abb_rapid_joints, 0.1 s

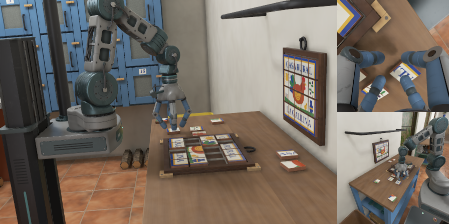R joints 63 -96 7 129 0 44 -60, 381 12 867, 0 -1 -100, -5 100 -1, 46, tips 0 -32 157, 33 0 157, 0 32 157, -32 0 157. Torso joints 540. Base. Camera 354 -1337 1224, 1 97 -22, 100 -3 -8
MoveAbsJ [62.8,-96.3,6.6,129.0,0.5,44.4,-59.7], vmax, fine, tool0;
g_MoveTo 45.7;
Set_thumb [0.0,-32.4,157.5];
Set_index [32.7,0.0,157.1];
Set_middle [0.0,32.3,157.3];
Set_ring [-32.5,0.0,157.4];
Set_torso [540.2];
Set_base [0.0,0.0,0.0];

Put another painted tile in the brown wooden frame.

MoveAbsJ [58.8,-97.6,9.8,128.1,0.0,42.0,-54.7], vmax, fine, tool0;
g_MoveTo 46.1;
Set_thumb [0.0,-32.5,157.3];
Set_index [32.5,0.0,156.8];
Set_middle [0.0,32.4,157.1];
Set_ring [-33.2,0.0,157.8];
